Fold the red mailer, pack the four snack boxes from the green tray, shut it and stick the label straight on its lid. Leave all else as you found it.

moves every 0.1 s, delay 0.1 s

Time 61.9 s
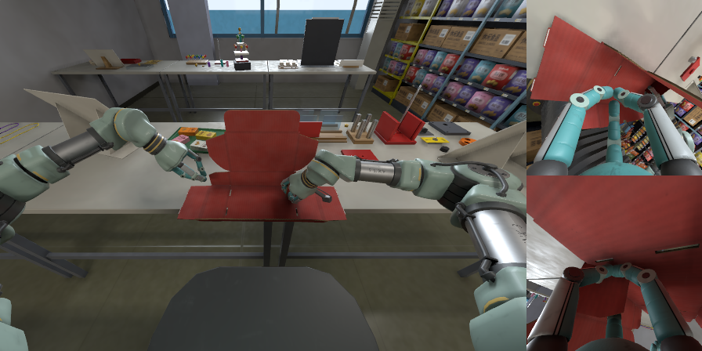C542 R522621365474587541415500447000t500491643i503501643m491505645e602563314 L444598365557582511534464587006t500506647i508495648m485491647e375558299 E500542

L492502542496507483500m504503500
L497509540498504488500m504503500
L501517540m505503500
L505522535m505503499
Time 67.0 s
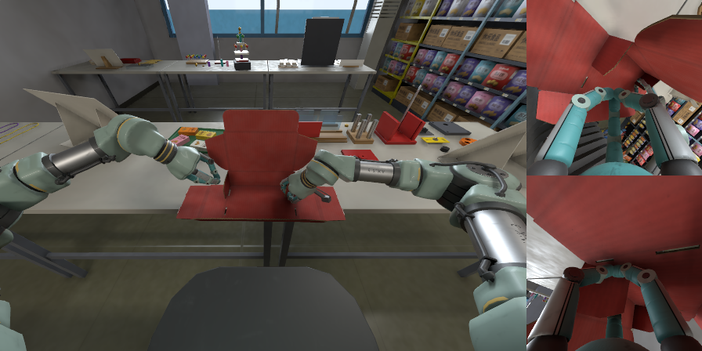C542 R521621364474587541416500446000t500492643i503501643m491506645e601563314 L458595354559578521526457587000t500507646i506495647m493496647e373560296 E500542

L479506448497508492500
L480508447497508492500
L480509448497508491500
L482512450497507492500
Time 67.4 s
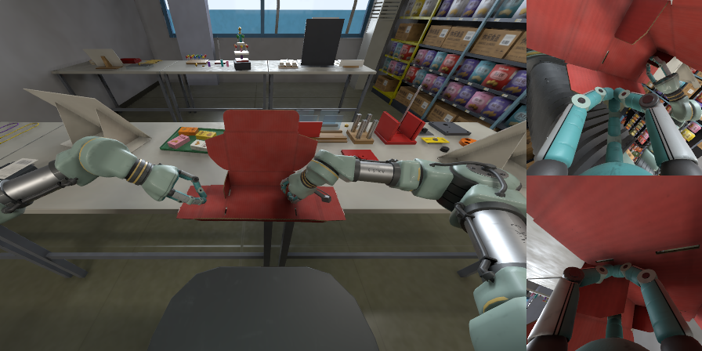C542 R521621365474587541416500446000t500492643i503501643m491506645e602563314 L451598335568572513530457585000t500507646i506495647m493496647e363562281 E500542

L485516453497506493500
L493527463498504496500
L501538474
L507545487e501509499
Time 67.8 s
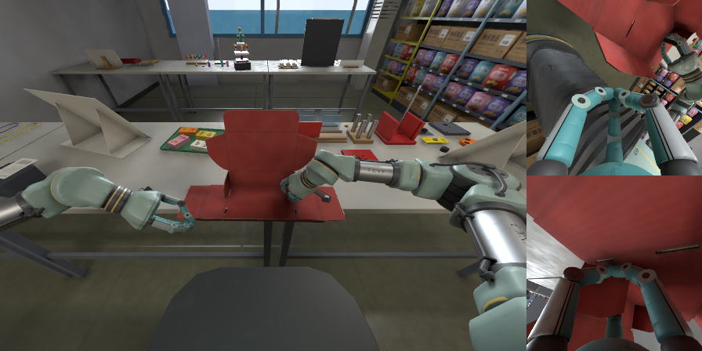C542 R522621365474587542416500446000t500492643i503501643m491506645e602563315 L446605320574567506532457584000t500507646i506495647m493496647e356562265 E500542

L508542498e505514508
L505526514499501501500e507513517
L500509528e510510524
L497496538498501501500e511506528
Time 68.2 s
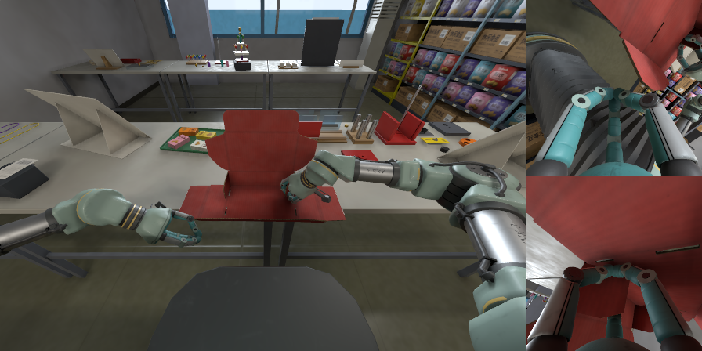C542 R521621365474587541416500446000t500492643i503501643m491506645e602563315 L448618320574567505533458585000t500507646i506495647m493496647e357567266 E500542

L498492540498501502500
L504489539498503503500
L510486536497505506500
L518485533496508509500
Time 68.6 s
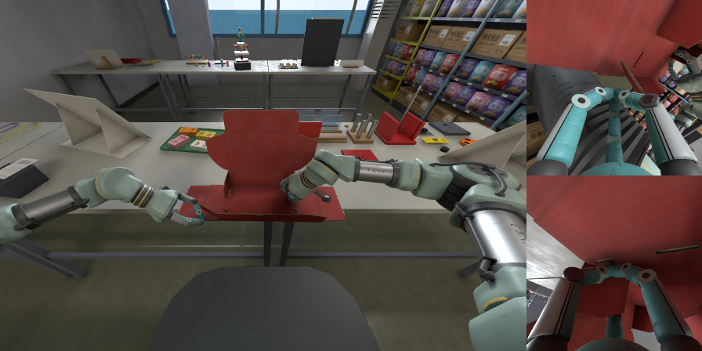C542 R522621365474587541416500446000t500492643i503501643m491506645e602563315 L448616334572569501536461585000t500507646i506495647m493496647e362569276 E500542

L525486530495509512500
L531489525495511514500
L536491519495511515500
L539495511496512516500
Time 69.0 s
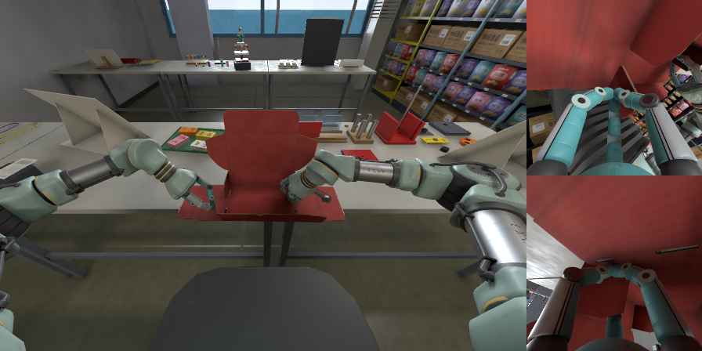C542 R521621365474587541416500446000t500492643i503501643m491506645e602563314 L456612344561578488551472581000t500507646i506495647m493496647e373566295 E500542

L541498504498513516500
L540502495499513515500
L538505488501512514500
L531508482502509512500
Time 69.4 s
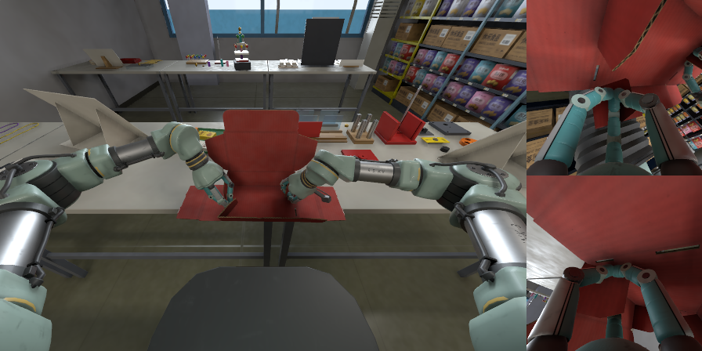C542 R521621364474587541416500446000t500492643i503501643m491506645e601563314 L470612345542588477567486573000t500506646i506495647m493495647e389560312 E500542

L525509481503506509500
L515508485502503506500
L508505490
L503502496501501501500
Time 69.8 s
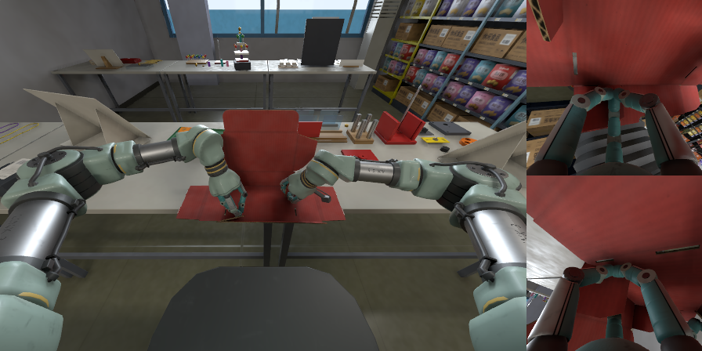C542 R521621364474587541416500446000t500492643i503501643m491506645e601563314 L477615339530593477574492567000t500507646i506495647m493496647e398558318 E500542

L500499499
L492492506499498497500
L484485513498496495500
L478479518498495493500
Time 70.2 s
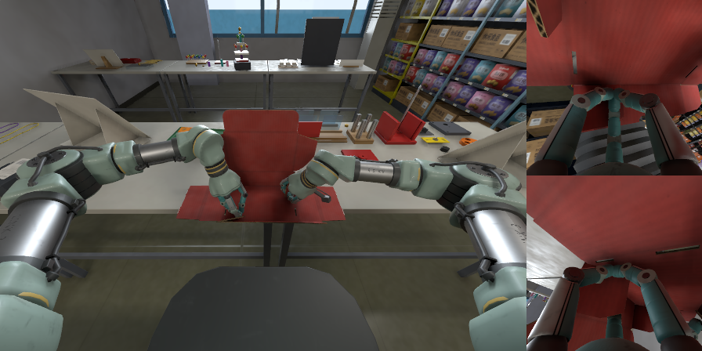C542 R521621364474587541416500446000t500492643i503501643m491506645e601563314 L476614339532592477573491568000t500507646i506495647m493496647e398558318 E500542

L476477519498494492500t500498499
L472471513499488488500t500504500i502498499m499499499
L468466506501481485500t500516500i513492500m489494500
L465465497502477483500t500523500i519488500m483490500
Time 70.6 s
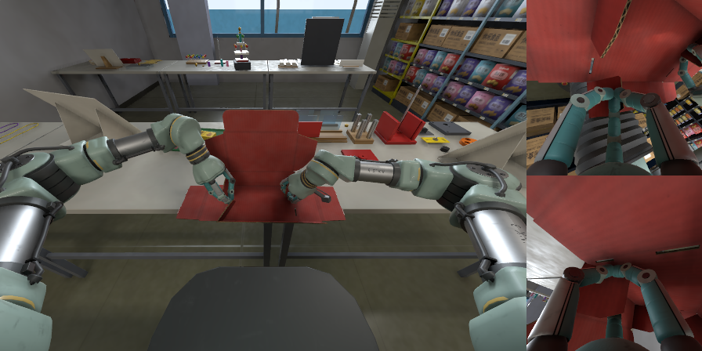C542 R521621364474587541416500446000t500492643i503501643m491506645e601563314 L468605345545587480564484575003t500509646i507494646m492495646e390557313 E500542

L466470490503476482500t500519500i517490500
L472487479504475482500
L478503468505475483500t500503500i504498500
L482514460506475483500t500500501i501500500m498499500
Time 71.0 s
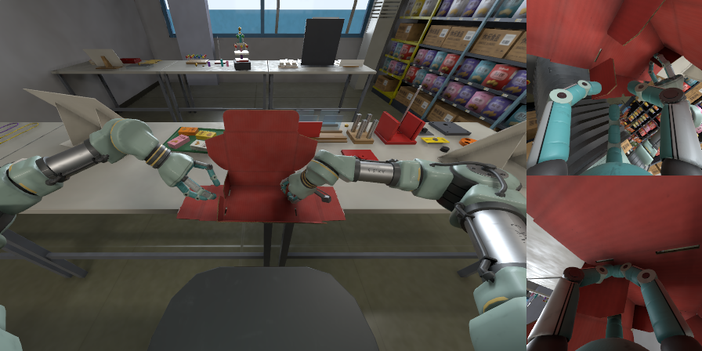C542 R521621364474587541416500446000t500492643i503501643m491506645e602563314 L457596342566575501533469589043t500531646i525484646m476486646e371560294 E500542

L483516459506476483500t500499500i500501500
L486516463505477482500
L490515470503479481500t500499500i500501500
L496515482500482480500
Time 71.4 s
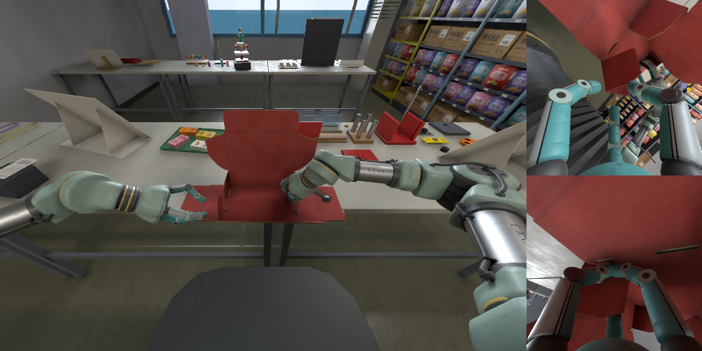C542 R522621365474587542416500446000t500492643i503501643m491506645e602563314 L451602328576559528497460592044t500530646i526484647m475486646e357564266 E500542

L500514492499485479500t500499500i499501500
L502513499498488481500
L502512501499490483500
L502510501499491486500
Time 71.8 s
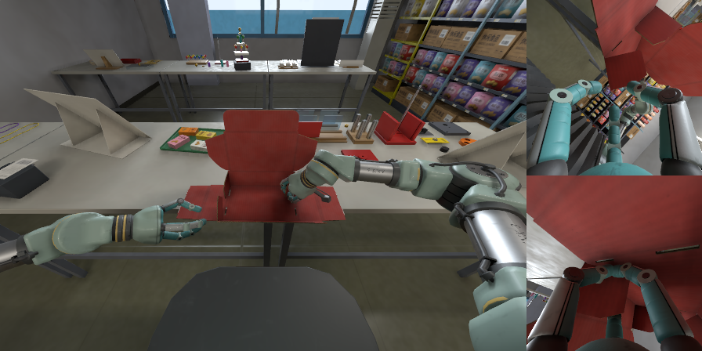C542 R521621365474587541416500446000t500492643i503501643m491506645e602563315 L451607325582539542471466589042t500529646i525485646m475486646e354564254 E500542

L502510500498492487500
L503509500498493488500e503525490
L503509500498493488500e504529487
L502509500498492488500e507534483
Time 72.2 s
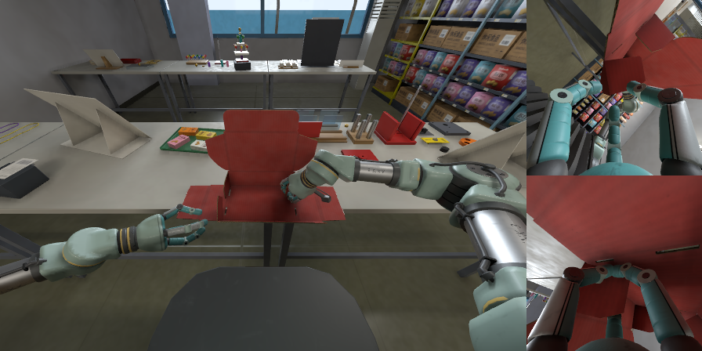C542 R521621365474587541416500446000t500492643i503501643m491506645e602563315 L451610326583527549458473586042t500529646i525485646m475486646e355571251 E500542

L503510499498491485500e512546475
L503513499498489483500
L503515499498488480500
L503515499497487479500
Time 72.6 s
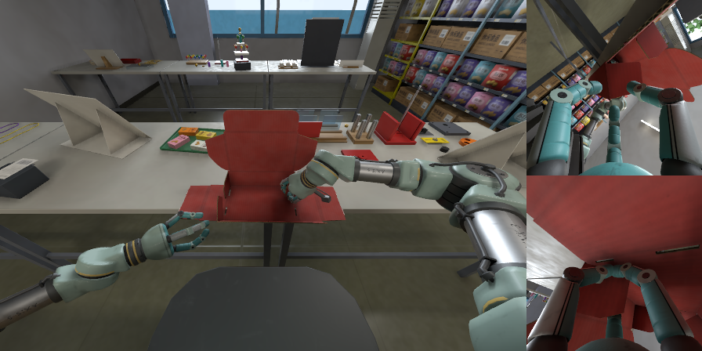C542 R521621365474587541416500446000t500492643i503501643m491506645e602563315 L452614326580512558444485581042t500529646i525485646m475486646e358586243 E500542

L502512499498490484500
hold
hold
hold
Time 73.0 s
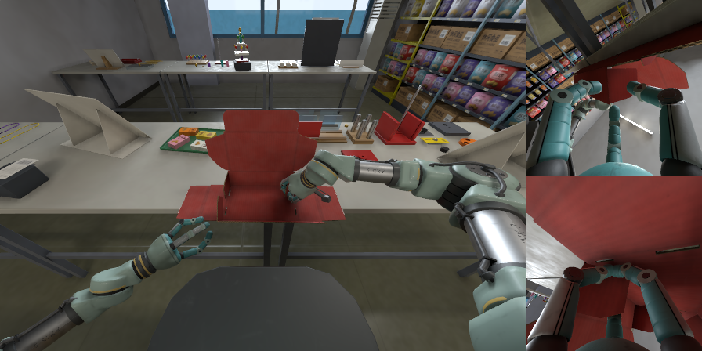C542 R521621365474587541416500446000t500492643i503501643m491506645e602563315 L452617326575500566434497575042t500529646i525485646m475486646e368604231 E500542

hold
hold
hold
L501498499
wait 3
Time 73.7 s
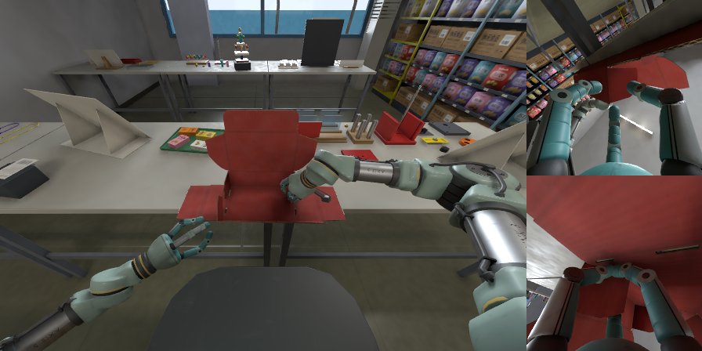C542 R521621365474587541416500446000t500492643i503501643m491506645e602563315 L452617326575500566434497575042t500529646i525485646m475486646e368604231 E500542

L501513500
L501526501500499500500
L501531504
L502526508
L503515515
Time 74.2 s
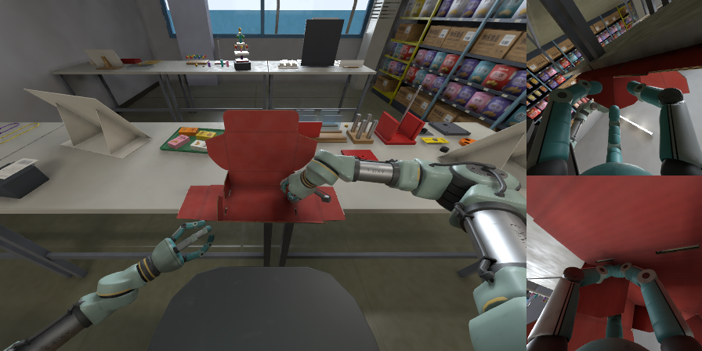C542 R521621365474587541416500446000t500492643i503501643m491506645e602563315 L452624327574500567433497574042t500529646i525485646m475486646e371609230 E500542

L503505520500501501500t500503500i503499500m497498500
L502496516502505508500
L500490508503509515500m498499500
L498486502505512521500
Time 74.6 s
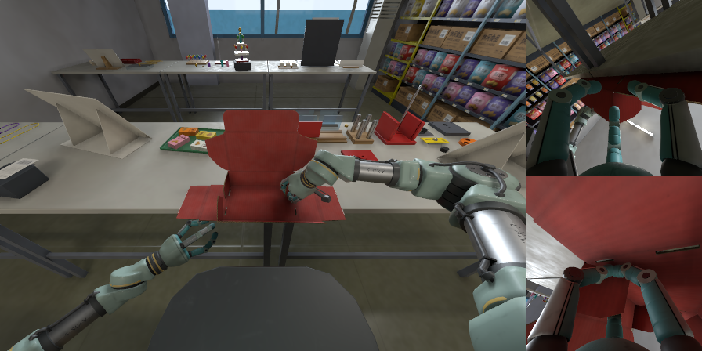C542 R521621365474587541416500446000t500492643i503501643m491506645e602563315 L453628332576501565435495576046t500531646i527485646m473484646e372610236 E500542

L498485500506513522500t500504500i504498500m496498500
L499486501507513522500t500505500
L501486501507512522500t500505500
L501487501508511520500
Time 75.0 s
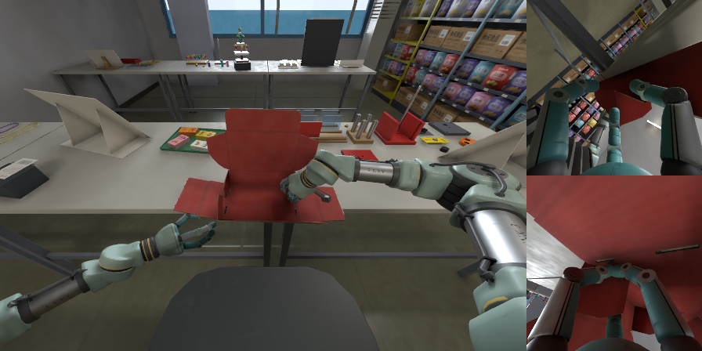C542 R522621365474587541416500446000t500492643i503501643m491505645e602563315 L453624333582517554451474583053t500535646i530483647m470483647e362592250 E500542

L502488500508510519500t500502500e491460526
L503490500510509517500t500505500i503498500m497498500e495469521
L505491501513509515500
L506492502517509513500t500509500i506496500m494496500
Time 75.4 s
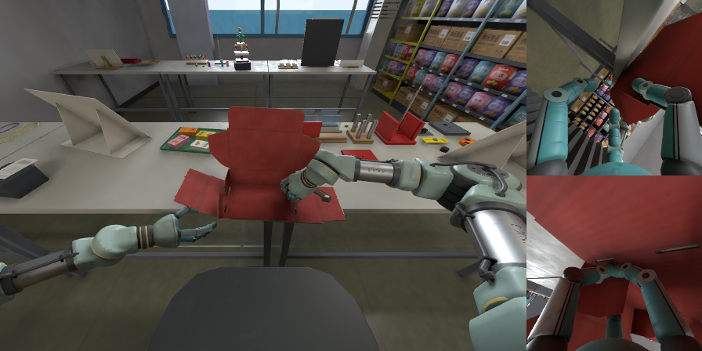C542 R522621365474587541416500446000t500492643i503501643m491505645e602563315 L453620333583532546470456584059t500539646i532482647m468482647e358577259 E500542

L509494502520510511500t500509500i505497500m495497500
L511495501520509508500
L513497500518506504500
L514497501515503500500t500502501
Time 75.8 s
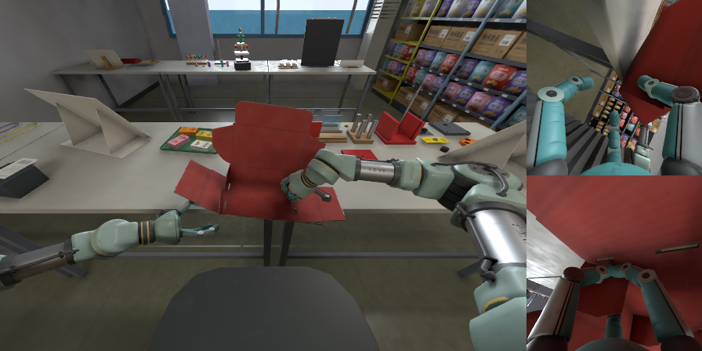C542 R522621365474587542416500446000t500492643i503501643m491504645e602562315 L455618333583534545486435574073t500547646i537479647m463478647e358575262 E500542

L514497502512502498500t500501501
Rm533482470 L512493506510502499500t500500501
L509488512508502501500t500500501
L507483517509503504500
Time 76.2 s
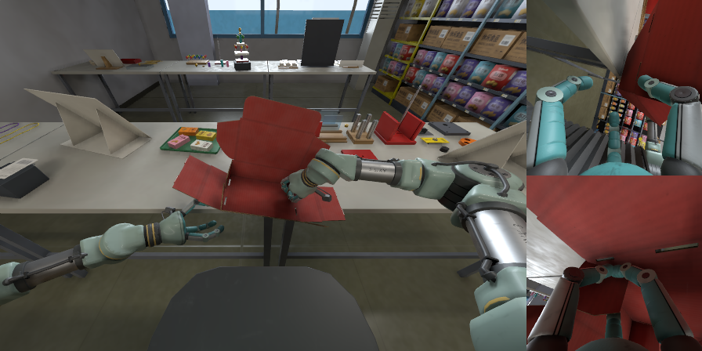C542 R522620365473587542416500446000t500491643i503500643m491504644e602562315 L459617334584526547488424564073t500546647i538478647m462478647e360582261 E500542

L505481519513503506500t500502500
L504480518519504506500
L503480517523504506500
Ri470485471 L503483514521503505500t500507501
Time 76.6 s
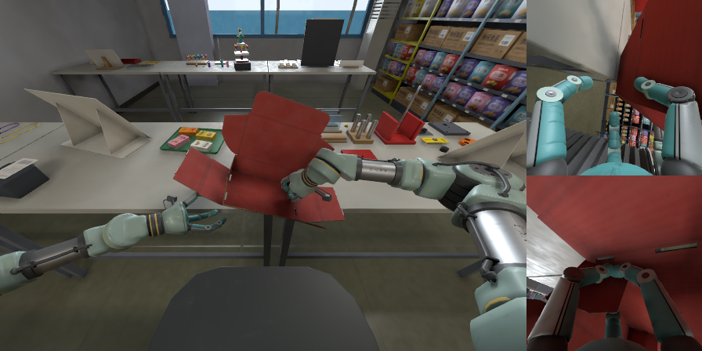C542 R521620365472587542416499446000t500491643i502500642m490502643e602562315 L460611340584524548495415552069t500541646i538478647m462478647e360581265 E500542

Rm533485472 Lt500508501
Lt500509501
L501497502502500500500
Lt500510501
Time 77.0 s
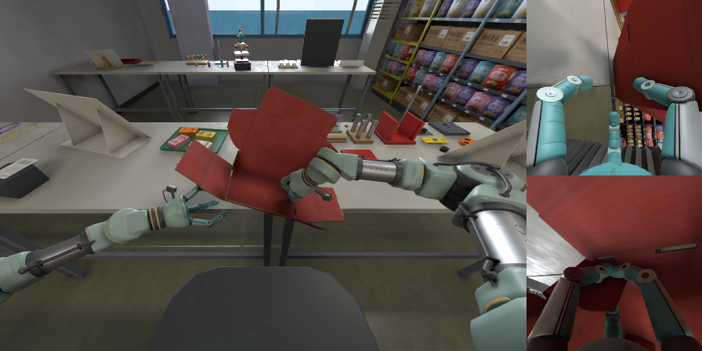C542 R521619365472586542416499446000t500491644i502499642m490501643e603562314 L461608343584519550500407536069t500540646i538478647m462478647e362585265 E500542

Lt500510501
L502498501t500511501
L504497502500503503500
L507495504500510509500t500510501
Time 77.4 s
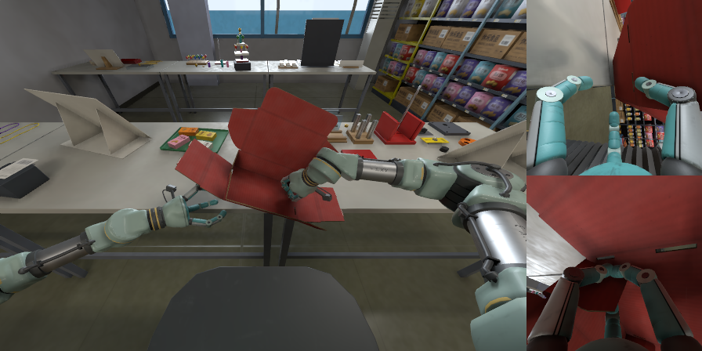C542 R521619365472586542416499446000t500491644i502499642m490501643e603562314 L460607343584519550500406535071t500542646i538478647m462478647e362585265 E500542

L509493505501515515500
L511493506501518519500
L512494505499518520500t500507501
L512496505495515522500t500506501
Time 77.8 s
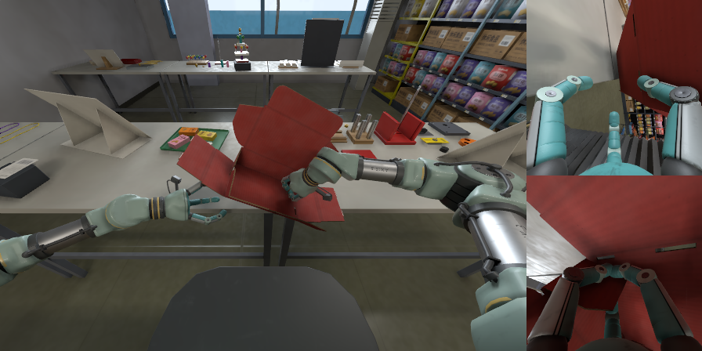C542 R522619365472586542416499446000t500490644i502499642m490500642e603562314 L462606344587531538518407533073t500546646i538478647m462478647e362579272 E500542

L512497504492510523500
L512498504490507525500t500505501
L511499503489504525500t500503501
L511500503488503525500
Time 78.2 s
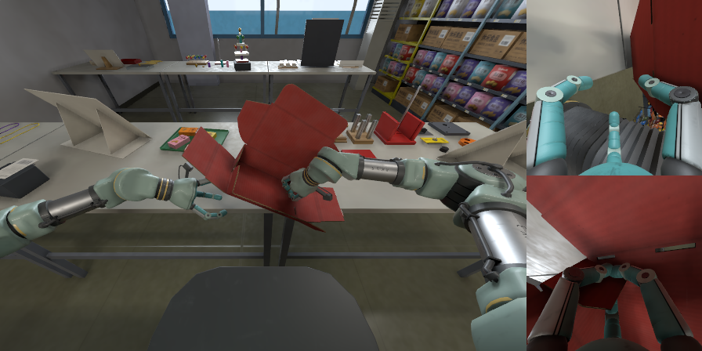C542 R522619365472586542416499446000t500490644i502499641m489499642e603562314 L465606345580555523546419535074t500548647i538478647m462478647e366571285 E500542

Ri471486473 L511502503486502525500t500500499
L511503504485502525500t500499499
L511504503486502525500t500498499
L512504502489502526500t500499500
